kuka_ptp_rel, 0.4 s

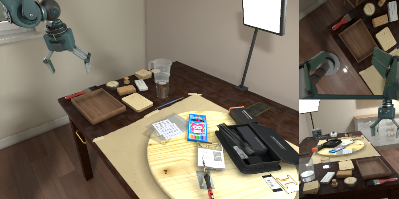R joints -55 21 153 7 80 135, 360 525 254, 1 21 -98, 99 16 4, 164. Torso joints 276. Camera 849 -392 684, -9 84 -53, 99 10 0

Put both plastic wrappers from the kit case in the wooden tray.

PTP_REL {A1 5.19, A2 -0.43, A3 3.34, A4 -2.41, A5 -10.40, A6 -13.70}
